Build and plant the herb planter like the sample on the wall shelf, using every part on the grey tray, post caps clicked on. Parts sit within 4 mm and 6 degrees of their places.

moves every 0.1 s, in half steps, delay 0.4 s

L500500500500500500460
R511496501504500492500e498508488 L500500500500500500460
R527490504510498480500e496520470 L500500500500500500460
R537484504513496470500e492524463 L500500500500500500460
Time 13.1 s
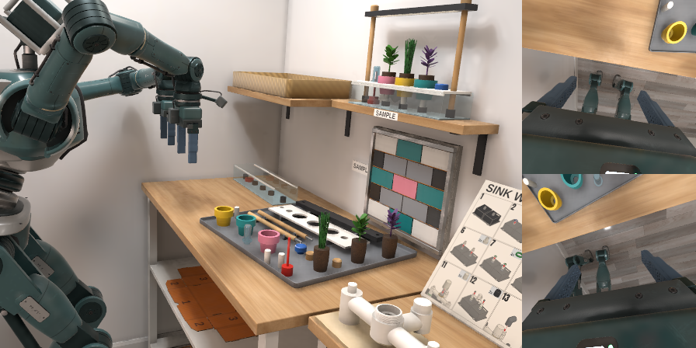C514 R458568555500600501536501407110e420492494 L433572636501600501536500407110e388532694

R540480506514498468500 L500500500500500500460
R540476506516498467500 L500500500500500500460
R539472504516498467500
R539466502514496468500
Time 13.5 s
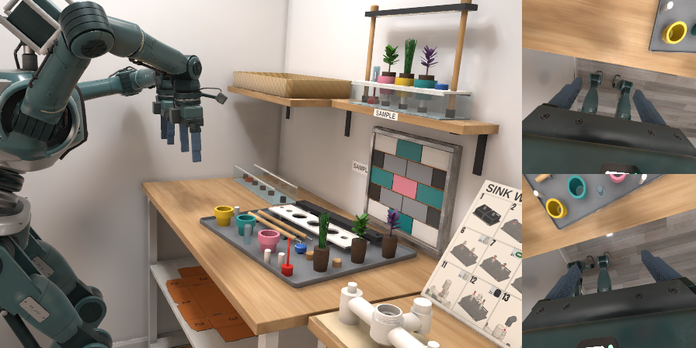C514 R462566556509599505537502407110e420494491 L433572636501600500537500407087e388532694

R537462502514498466500
R535458503514498466500
R532454502514498468500
R529450499514498468500
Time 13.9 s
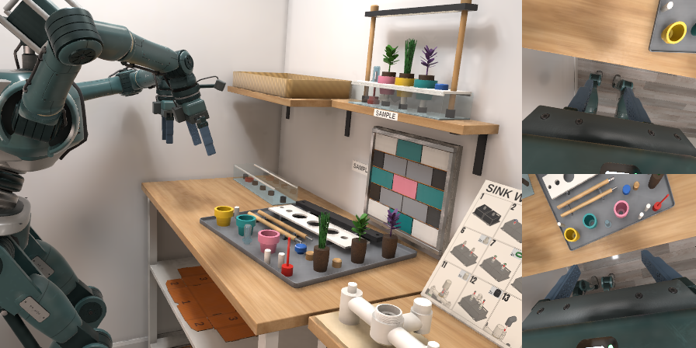C514 R472560557535592518540503408110e415499482 L433572636501600500537500407046e388532694

R527448497514498466500
R525444498514498466500
R522440497514498466500
R519438494514498468500
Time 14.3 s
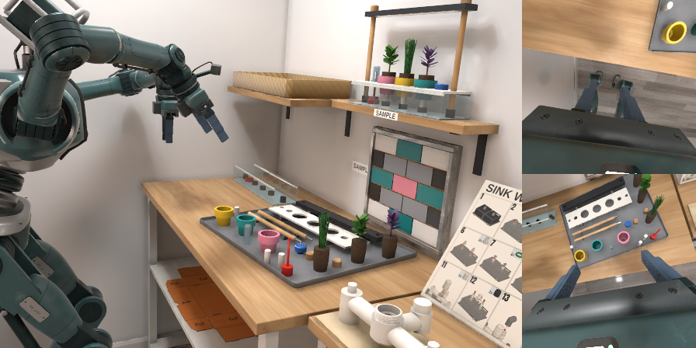C514 R478551558554580527542503409110e412501478 L433572636501600500537500407042e388532694

R516434492514500468500
R512438492513500468500
R508446493510500473500
R504464494507500483500
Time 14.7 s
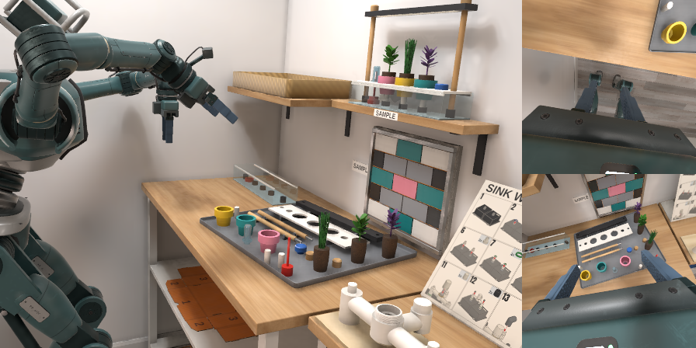C514 R483537557572558537544502410110e407508470 L433572636501600500537500407042e388532694

R501484497
hold
hold
hold
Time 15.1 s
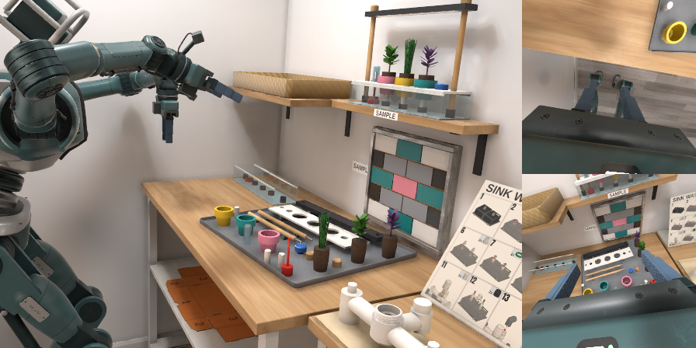C514 R485526555581542541544501410110e406513467 L433572636501600500537500407042e388532694

hold
B503497495
B507491488
B512485479
B517479471
B521474464
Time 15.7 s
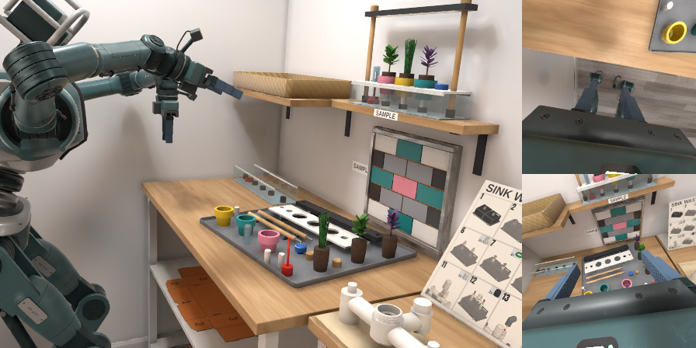C514 R485525555582540541544500410110e406514467 L433572636501600500536500407042e388532694

B523470459
R501500497 B526467454
B528464451
B529463449
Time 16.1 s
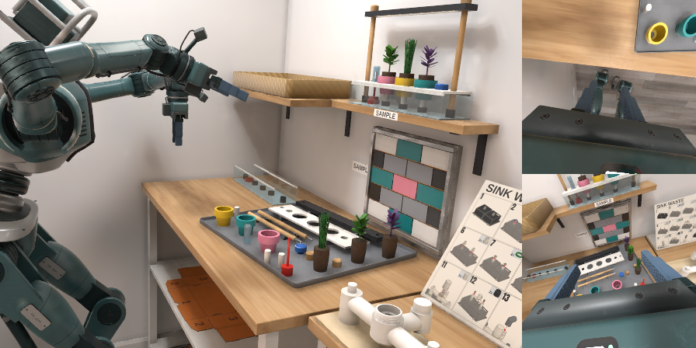C514 R491525541585540535538500407110e405513460 L445572625501600500530500405042e401532688

B528462448
B528463449
B527465452
B525467455
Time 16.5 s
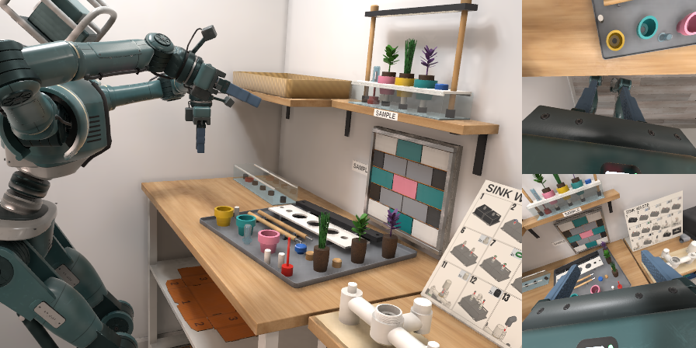C514 R500525511589540523525500403110e404514443 L466572601501600500516500401042e430532670

B522471460
B520476466
B516481473
B511486480
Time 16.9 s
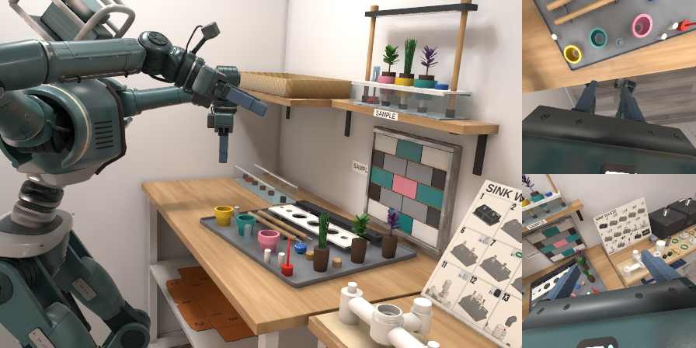C514 R504526474591540508509501400110e397514421 L486572568501600500500500400042e464532639

B506492488
hold
hold
L501500523 B500500500
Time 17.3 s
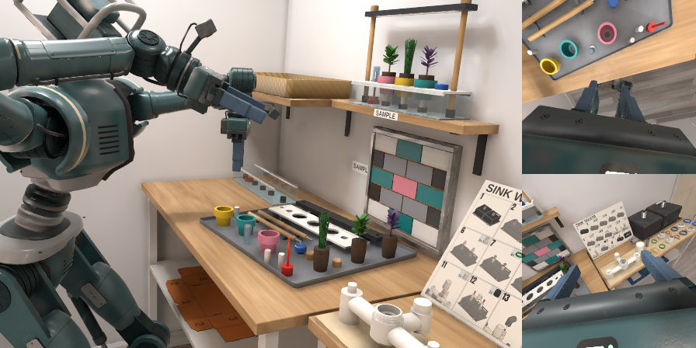C514 R504526456592540501501501400110e394514412 L493572552501600500492500400042e477532625

L504502543
L505506566502496499500
L507512584501492497500
L508518599503488497500
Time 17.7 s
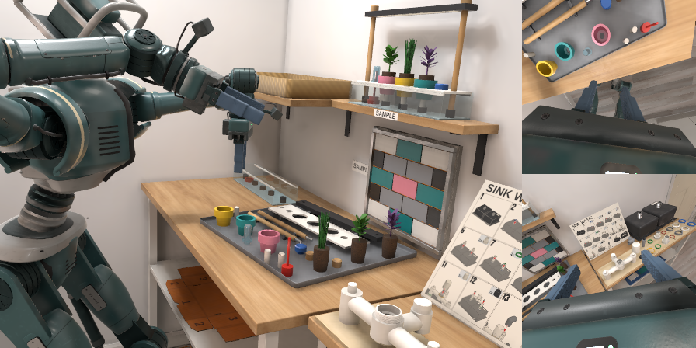C514 R504525454592540500499500400110e393514410 L494572550501600500491500400042e480532621

L508524605505486496500
L509528607505486496500
L509530607504486494500
L509532607504484494500e433510569
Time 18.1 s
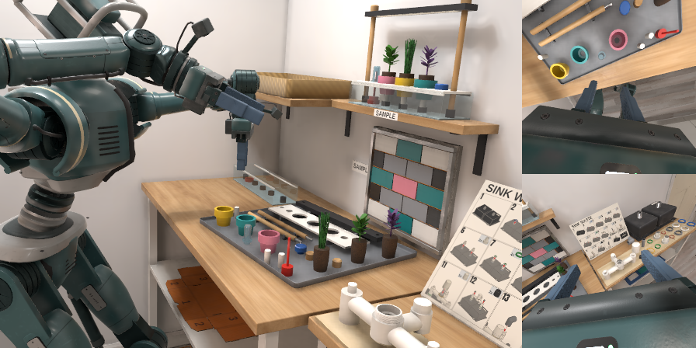C514 R504525453592540499499500400110e393514410 L495574568502600501496501400042e473535637

L508534605503484497500
L510532604503484495500
L510534604504484494500
L510534604504484494500
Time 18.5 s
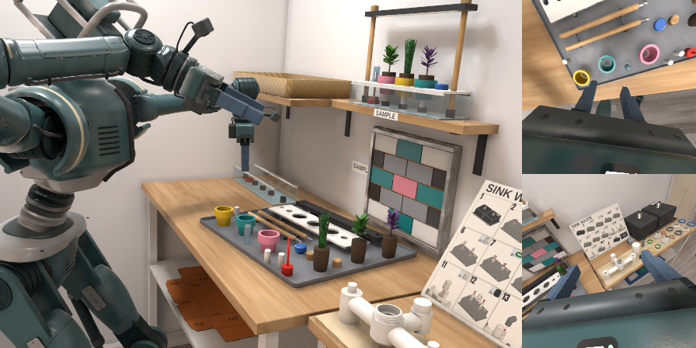C514 R504525453592540499499500400110e393514410 L497580588505600504505504400042e463539649

L512536604504484494500
L512536606504484494500
L512534606504484494500
L512534604504484492500
